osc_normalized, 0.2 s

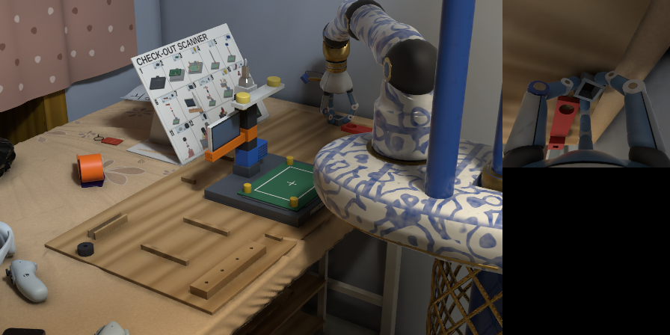R 465 -522 27, 0 -8 -100, -27 -96 8, 32, tips 0 -19 144, 24 10 146, -25 12 146. Base. Camera -429 1369 829, 48 -77 -42, -85 -53 -1

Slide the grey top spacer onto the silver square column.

[0.000, -0.002, 0.006, 0.000, 0.000, 0.000, 0.75, 0.000, 0.000, 0.000, 0.000, 0.000, 0.000, 0.000, 0.000, 0.000, 0.000, 0.000, 0.000]
